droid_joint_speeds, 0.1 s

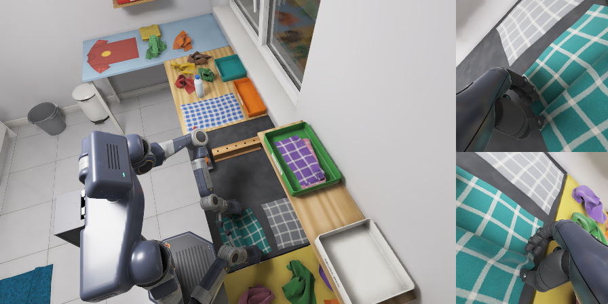R joints 83 33 -122 101 3 -58 49, 416 -173 21, -5 0 -100, 100 -1 -5, 29, tips 15 26 124, 24 68 125, 6 71 125, -10 41 64, -22 40 58. L joints 24 61 -125 96 14 -66 103, 404 35 28, -4 0 -100, -100 9 4, 25, tips 15 -27 124, 23 -67 126, 6 -67 125, -10 -41 66, -21 -39 59. Torso joints 659. Base. Camera 294 -445 1338, 13 55 -82, 95 -30 -6

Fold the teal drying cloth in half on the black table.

[-0.01, 0.00, 0.01, -0.01, 0.00, 0.01, 0.00, 0.70, 0.000, 0.000, 0.000, 0.000, 0.000, 0.000, 0.000, -0.010, 0.001, -0.001, 0.000, 0.014, 0.000, 0.000, 0.000, -0.02, -0.06, -0.01, -0.09, -0.04, 0.05, 0.01, 0.61, 0.000, 0.000, 0.000, 0.000, 0.000, 0.000, 0.000, 0.000, 0.000, 0.000, 0.000, 0.000, 0.000, 0.000, 0.000, 0.000, 0.000, 0.000, 0.00]
